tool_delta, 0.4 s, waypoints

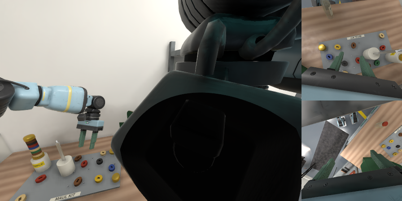R 56 150 88, 0 100 0, -93 0 36, 110. L -306 365 377, -11 86 -49, -98 0 21, 49. Base. Camera 523, 0 34 94, 100 0 0

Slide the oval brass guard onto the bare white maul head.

R500500500 L466490506527500456500
